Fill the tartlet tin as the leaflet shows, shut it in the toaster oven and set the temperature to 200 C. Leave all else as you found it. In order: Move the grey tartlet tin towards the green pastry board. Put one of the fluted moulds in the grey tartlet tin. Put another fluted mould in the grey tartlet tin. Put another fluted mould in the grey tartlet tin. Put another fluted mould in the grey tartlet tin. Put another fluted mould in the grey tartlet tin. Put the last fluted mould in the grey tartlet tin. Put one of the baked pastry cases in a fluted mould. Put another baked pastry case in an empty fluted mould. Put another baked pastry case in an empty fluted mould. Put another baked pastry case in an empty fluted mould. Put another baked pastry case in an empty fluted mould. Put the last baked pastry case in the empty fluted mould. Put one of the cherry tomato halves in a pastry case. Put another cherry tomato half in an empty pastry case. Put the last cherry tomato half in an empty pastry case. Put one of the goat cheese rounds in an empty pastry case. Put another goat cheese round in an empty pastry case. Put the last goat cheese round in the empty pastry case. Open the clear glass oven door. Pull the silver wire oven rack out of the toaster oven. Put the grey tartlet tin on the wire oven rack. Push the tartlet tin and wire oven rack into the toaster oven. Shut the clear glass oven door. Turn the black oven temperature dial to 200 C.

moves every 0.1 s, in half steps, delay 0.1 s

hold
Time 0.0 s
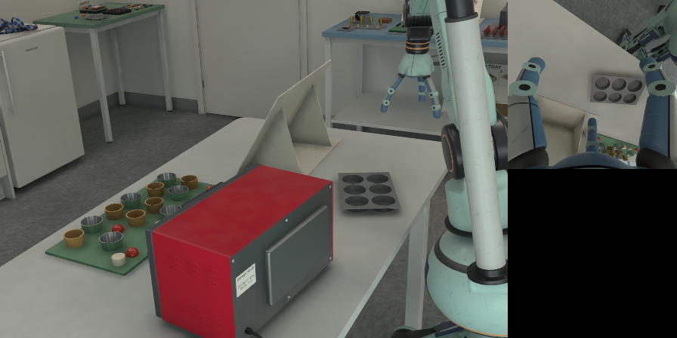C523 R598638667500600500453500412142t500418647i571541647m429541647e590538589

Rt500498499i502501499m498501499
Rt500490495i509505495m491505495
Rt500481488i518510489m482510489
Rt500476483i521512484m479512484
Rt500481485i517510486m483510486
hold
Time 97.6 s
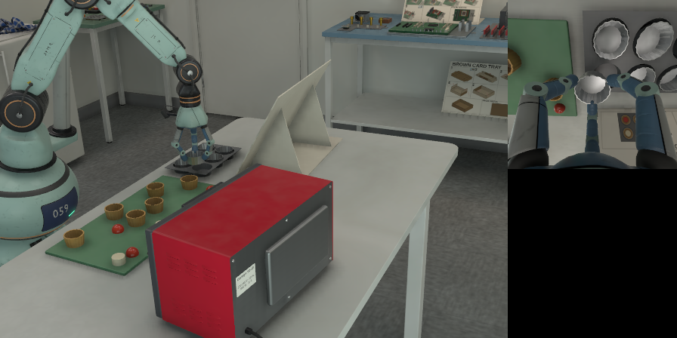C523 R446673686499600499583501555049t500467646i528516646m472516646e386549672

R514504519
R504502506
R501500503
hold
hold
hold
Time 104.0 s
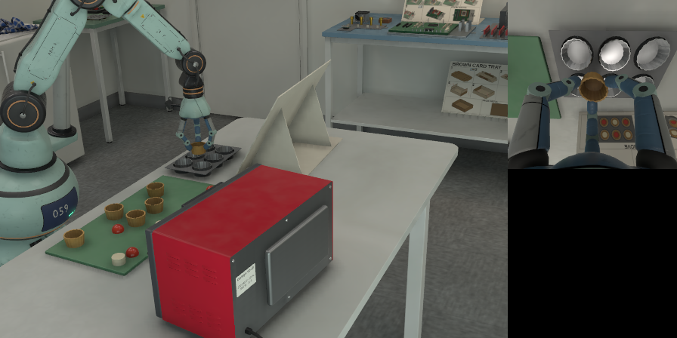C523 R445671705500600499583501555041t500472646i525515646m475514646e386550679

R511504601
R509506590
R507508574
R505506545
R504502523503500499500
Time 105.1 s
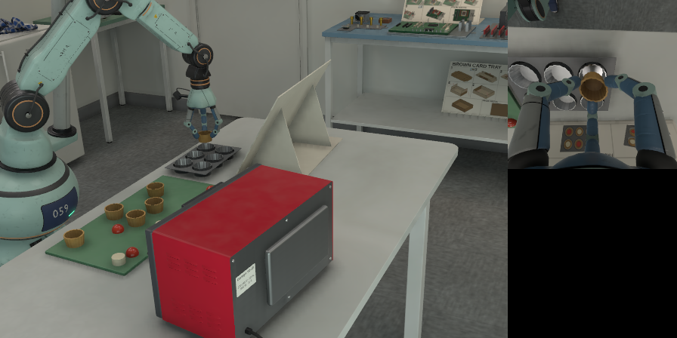C523 R448672727500600500583500555041t500472646i526514646m476514646e391556690

R500518500
R500536500
R501542498m505496498
R501532498t500504499i496497499m504497499
R500518500t500501500i498499500m501499500
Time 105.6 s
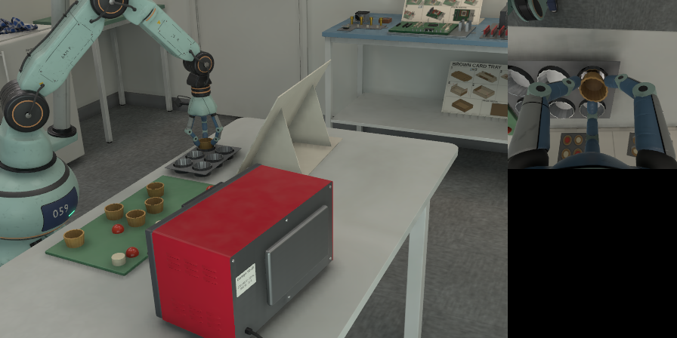C523 R448680727500600500583500555041t500472646i526514646m475514646e394559691

Rt500499500i501501500m499501500
Rt500497500i503502500m497502500
Rt500495500i505503500m496503500
Rt500493500i505503500m495503500
Rt500495500i503502500
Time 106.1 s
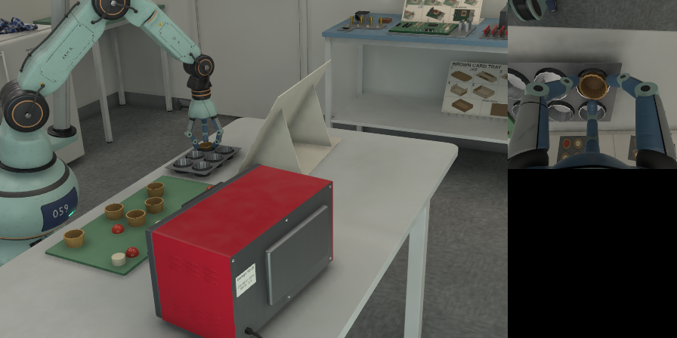C523 R448680727500600500583500555051t500467647i530517646m471517646e394559692

hold
hold
hold
R496474490t500496500i503502500m497502500
R490450472
R477460441t500497500
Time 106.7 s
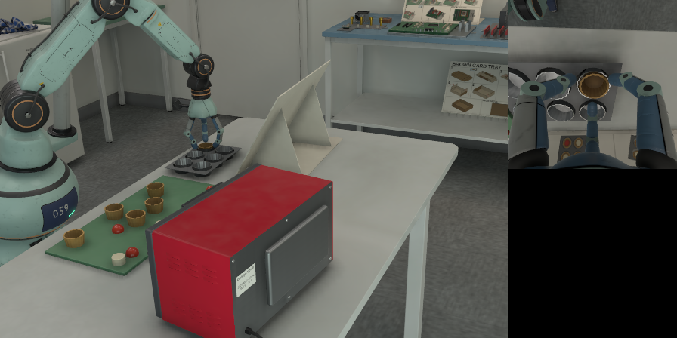C523 R447677726500600500583500555059t500462647i532519646m468519646e391556689

R467486416
R464496401
R463498401
R461500400
R462502398
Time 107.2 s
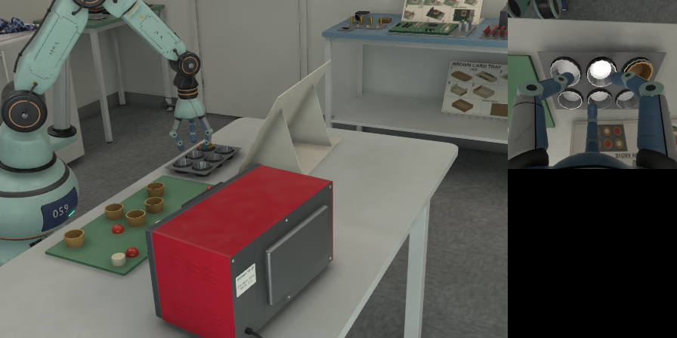C523 R437673699500600501583499555063t500461647i534520646m466520646e382547675

R464500401
R463500401
R462500402
R463500401
R463502401
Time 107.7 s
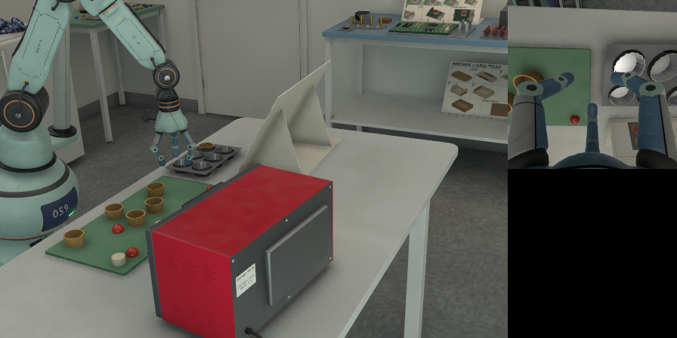C523 R426673671500600501583499555063t500461647i534520646m466520646e373542665

R464506403
R468510414
R476510432
R485506457
R493504480
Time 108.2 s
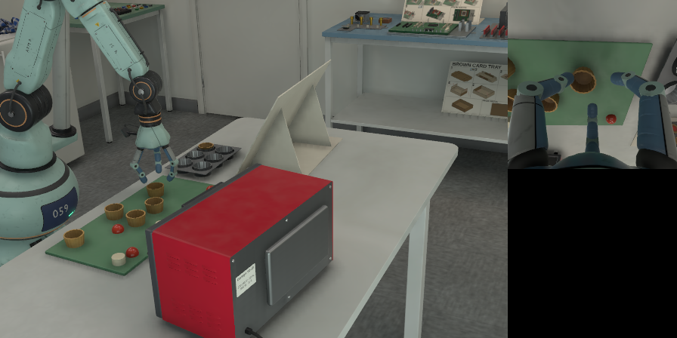C523 R419675651500600501583499555063t500461647i534520646m466520646e370541659

R497502492
hold
hold
hold
R500512500
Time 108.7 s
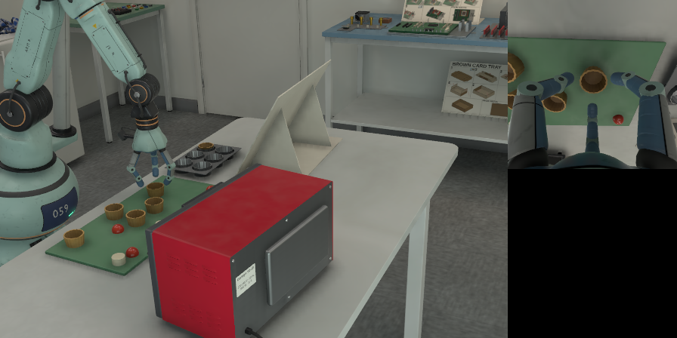C523 R418676650500600500583500555063t500461647i534520646m466520646e370541659

R500526500
R500526500
R498520499
R498510499
R500504500
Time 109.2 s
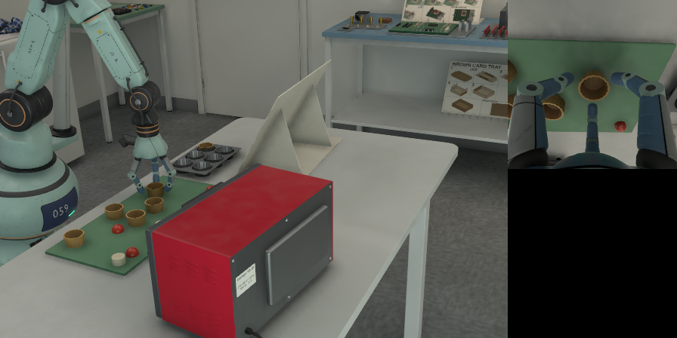C523 R418681650500600500583500555063t500461647i534520646m466520646e374544658

hold
Rt500506500i495497500m504497500
Rt500512500i490494500m510494500
Rt500512500i490494500
Rt500512500i490494500m510494500
Rt500501499i499499499m501499499
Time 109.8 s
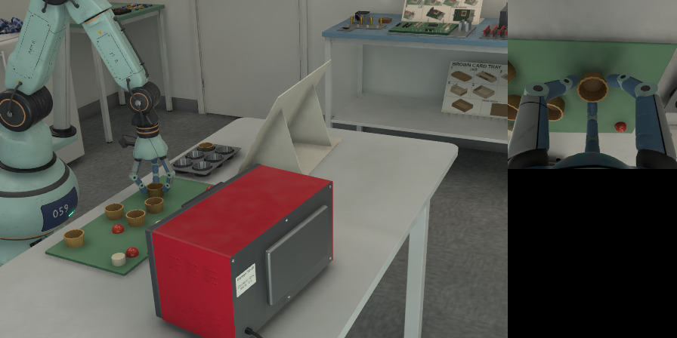C523 R418681650500600500583500555045t500471648i527516647m473516647e374544658

Rt500504498i494497498m505497498
Rt500506497i491495496m508495496
hold
hold
R501470503i493496498m507496498
R503442510
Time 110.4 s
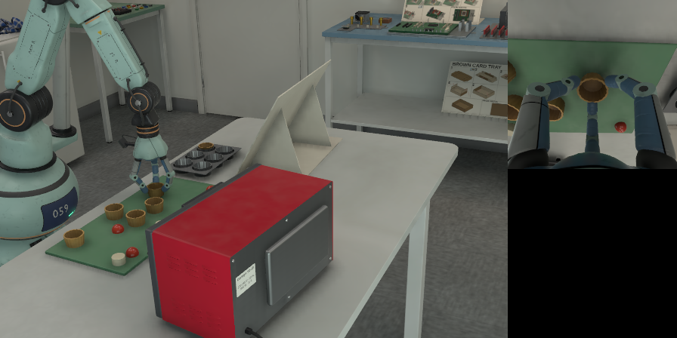C523 R418680650500600500583500555043t500471646i526515646m474515646e372542659

R512448539
R525470573
R534488592
R536496597
R535500600
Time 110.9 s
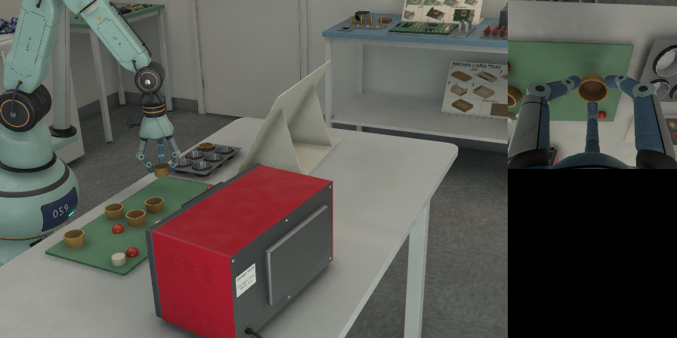C523 R424670666500600499583500555042t500471646i525515646m474515646e370541665

R537502601
R536502599
R537500599
R536502599
R534506598
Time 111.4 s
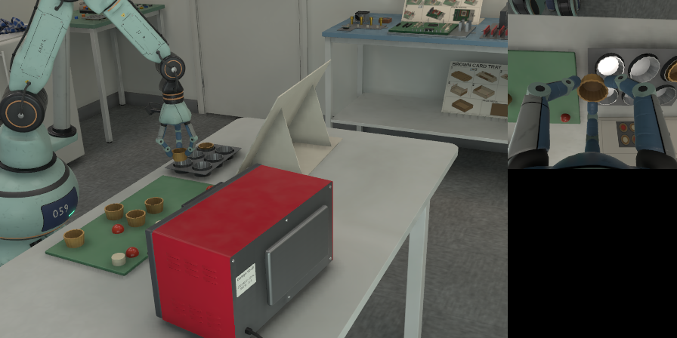C523 R434670693500600499583501555042t500472646i525514646m475515646e379545674

R530508586
R524508568
R515506543
R509502521
hold
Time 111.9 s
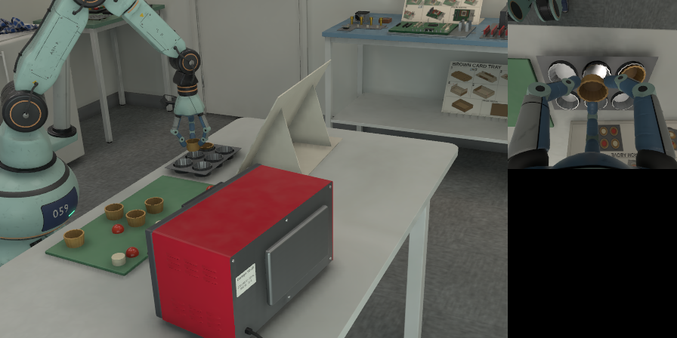C523 R440672711500600499583500555041t500472646i525514646m475515646e385550681

R502500501
Ri494497498m505495498
hold
R500500500
hold
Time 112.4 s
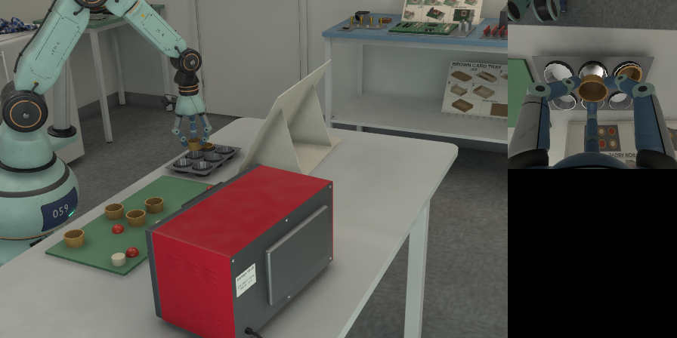C523 R440672712500600500583500555041t500472646i525514646m474514646e385550681

R500504500
R500518500
R500534500
R500538500
R500534500t500504499i496497499m505498499
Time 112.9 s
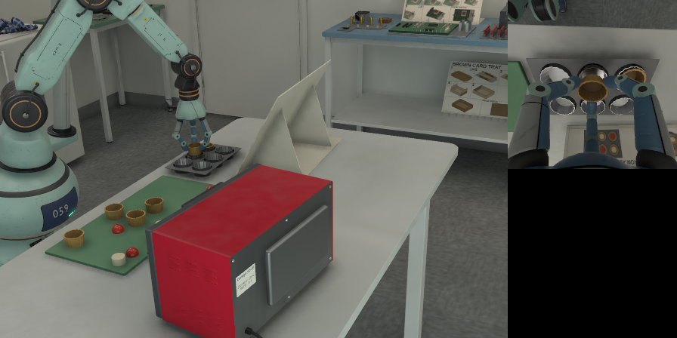C523 R440678712500600500583500555041t500472646i524514646m474514646e388552683

R498518499t500501500i499499500m502499500
Rt500499500i501501500m499500500
Rt500497500i503502500m497501500
Rt500495500i504503500m495502500
Rt500494500i506503500m495504500
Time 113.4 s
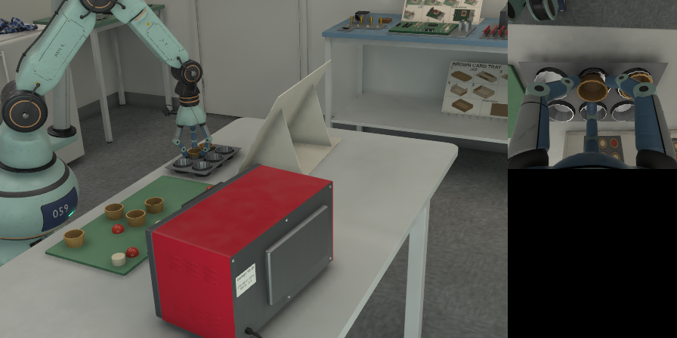C523 R440680712500600500583500555047t500469646i527516646m472515646e389553683

Rm497503500
Ri502501500
hold
hold
R499474493t500496500i503502500m497502500
R496452477
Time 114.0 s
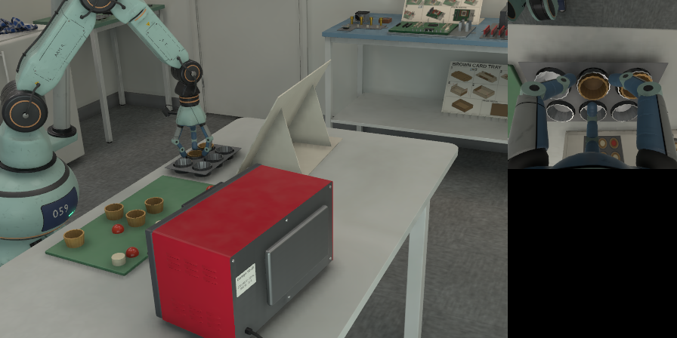C523 R440677711500600500583500555059t500462647i532519646m468518646e388552682

R488462445
R482484417
R478496405
R478500400
R478500400
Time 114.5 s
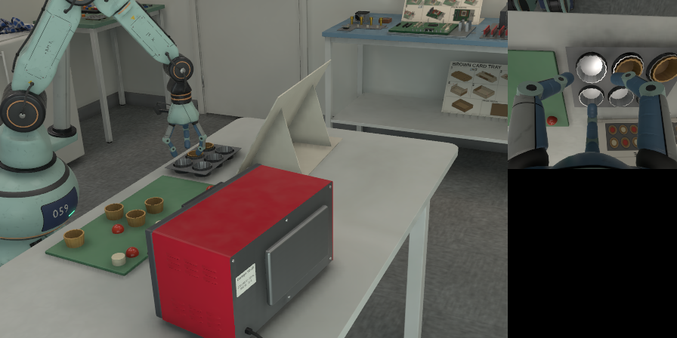C523 R435673687500600501583499555063t500460647i534520646m466520646e380546672

R478500400
R478500400
R478500400
R479500403
R478500400
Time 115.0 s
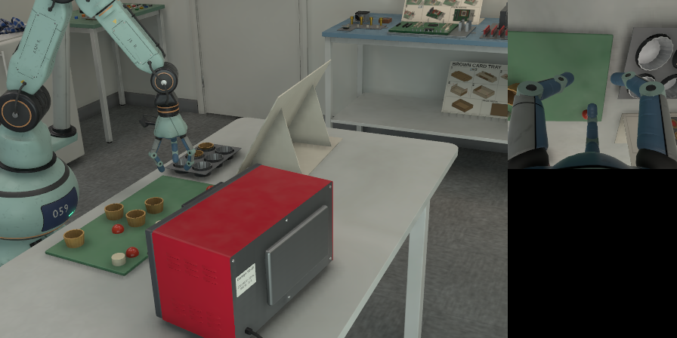C523 R429673663500600501583499555063t500460647i534520646m466520646e374543663

R478500400
R478500400
R479504403
R479506403
R483508415
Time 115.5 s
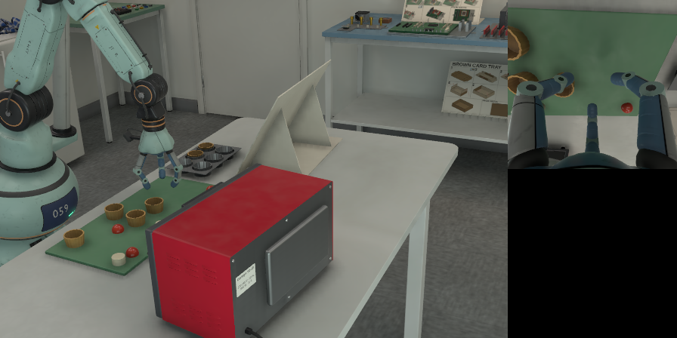C523 R423674636500600501583499555063t500460647i534520646m466520646e372543655

R487510436
R491508459
R496504479
hold
R501500498
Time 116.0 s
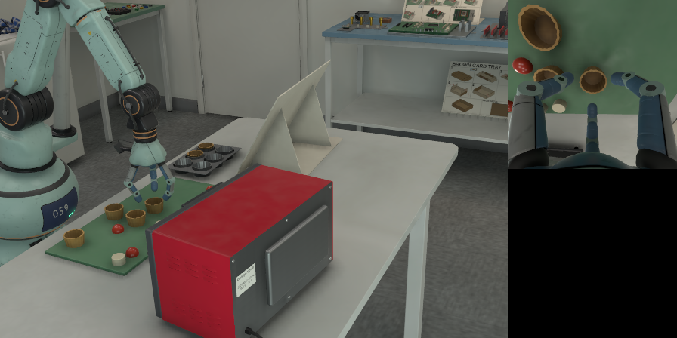C523 R421675626500600501583500555063t500460647i534520646m466520646e373545651

hold
hold
R500514500
R499526502
R501526503
R502520501
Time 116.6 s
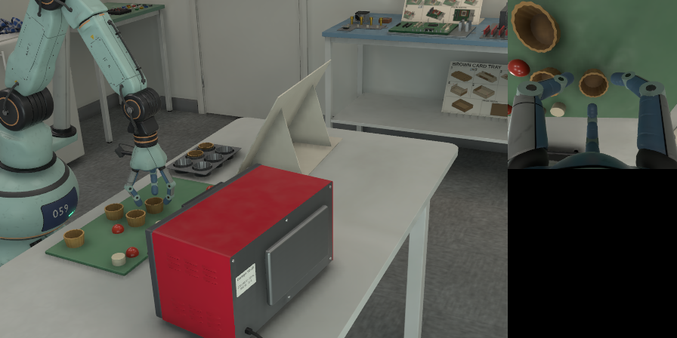C523 R421679626500600500583500555063t500460647i534520646m466520646e376546650

R500512500
hold
hold
Rt500506500i496497500m505497500
Rt500512500i490494500m510494500
Rt500512500m510494500
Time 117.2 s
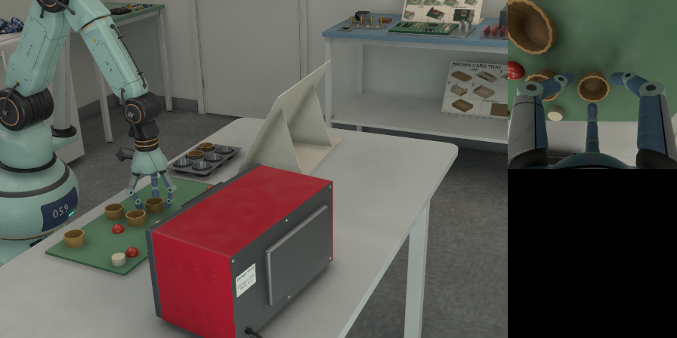C523 R421681626500600500583500555058t500463647i532519646m468518646e377547649

Rt500512500i490494500m510494500
Rt500501499i499499499m501499499
Rt500504498i495497498m505497498
Rt500505497i492495496m508495496
Ri493496497m508496497
hold
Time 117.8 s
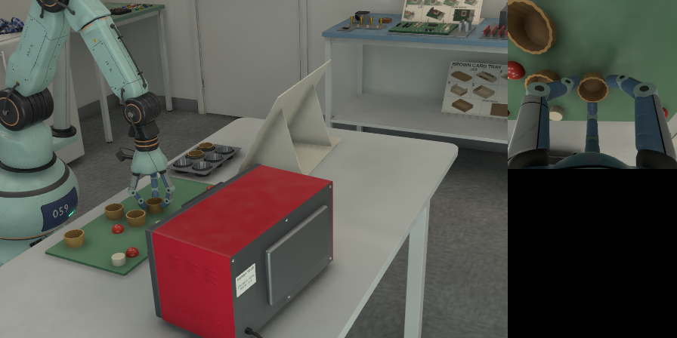C523 R421681626500600500583500555044t500471646i526515646m474515646e377547649

hold
R501472503i494496498
R501446509
R505448536
R510468565
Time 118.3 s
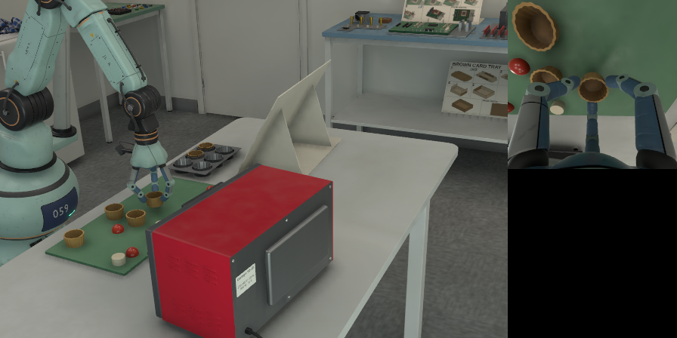C523 R421673628500600500583500555043t500471646i526515646m475514646e371543653

R515486586
R515496595
R517500597
R517500597
R516500599502500501500
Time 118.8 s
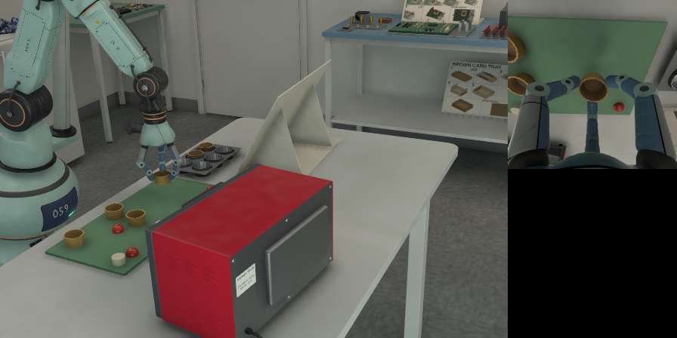C523 R425671652500600499583500555042t500471646i526515646m475514646e370541661

R516500599
R516500599
R515502597
R515504595
R516504593
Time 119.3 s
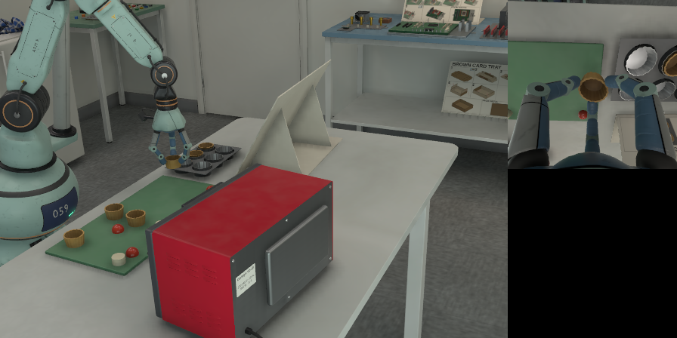C523 R430671681500600499583501555042t500471646i526515646m475514645e374543668

R513506585
R510508565
R508506540
R502502520
R501502507
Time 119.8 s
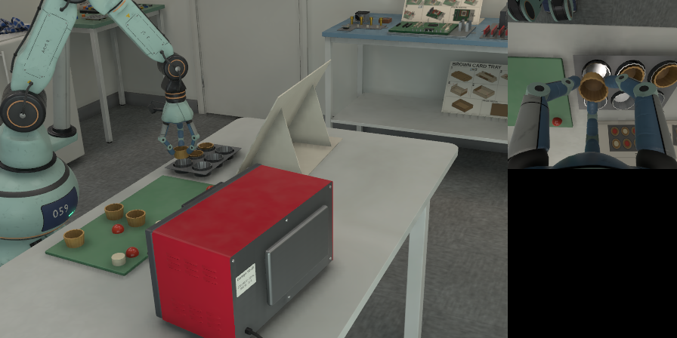C523 R432672696500600499583501555042t500472646i526515646m476514645e379545674

R501502503
Ri495496499m504497499
hold
hold
R500518500
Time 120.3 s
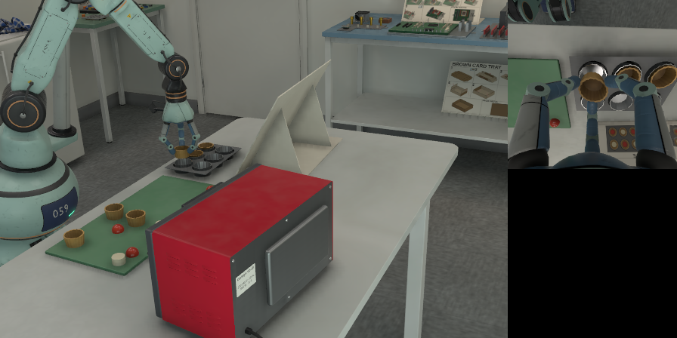C523 R433672697500600500583500555042t500471646i526514646m475514646e379545674

R499536502
R499538502
R500532500t500504499i496497499m504498499
R500518500t500501500i499499500m501499500
Rt500499500i501501500m499501500
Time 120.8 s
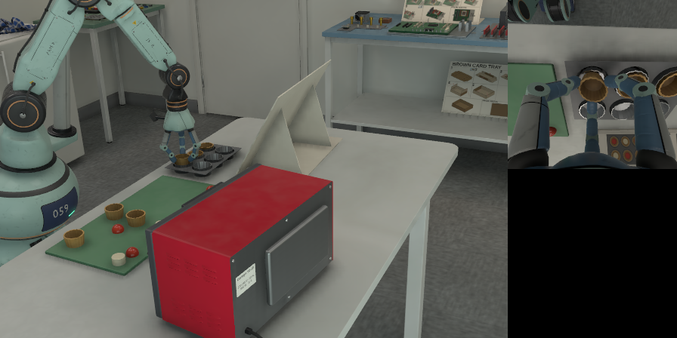C523 R433680697500600500583500555042t500472646i526514646m475514646e384549676

Rt500497500i503502500m497502500
Rt500495500i504502500m496502500
hold
Rt500497500i502501500m497502500
Rt500498500i501501500
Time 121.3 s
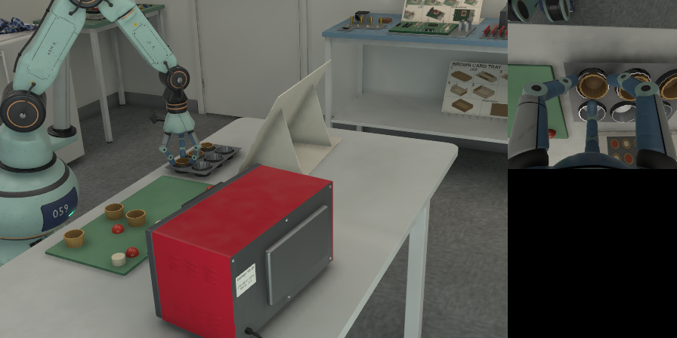C523 R432680697500600500583500555053t500466646i530517646m470517646e384549676

Ri501501500
Rt500499500i501501500
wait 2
R494472487500498500500t500496500i503502500m496502500
R486448471500494500500
R471460439500490500500i503502500
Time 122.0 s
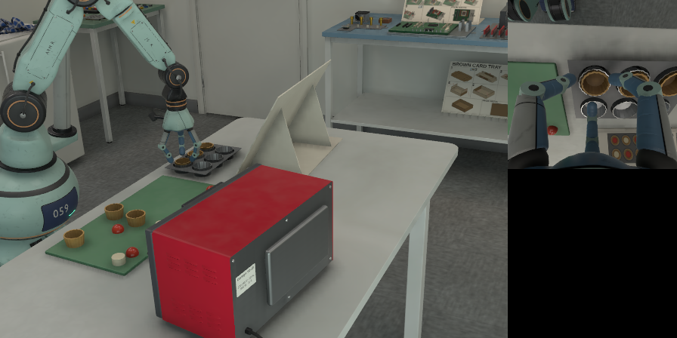C523 R430674692500600500582500558061t500461646i533519646m467519646e379545673

R460486413500484500500
R456500402500482500500
R452500401499482502500
R451500398497482501500
R453500399497482501500
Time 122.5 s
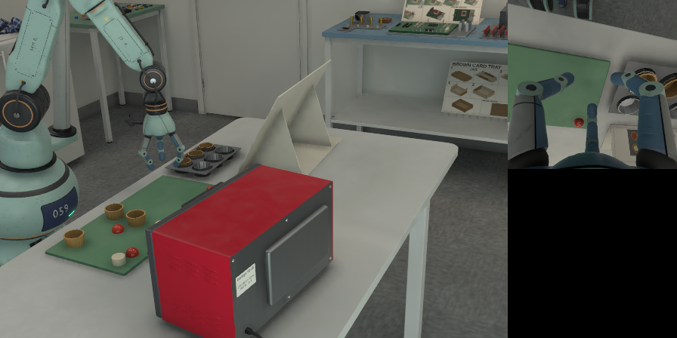C523 R418673665500600501571499570063t500461646i534520646m466519646e368540664

R453500399497480501500
R453500397497480501500
R453500399497482501500
R453502399497482501500
R451504398497484501500
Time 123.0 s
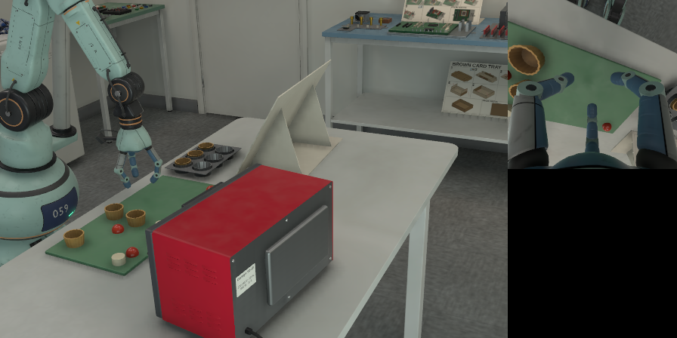C523 R406673641500600501558499581063t500461646i534520646m466519646e361538658

R453506399497486501500
R460508413497492501500
R467510428497496501500
R481508456
R492506477
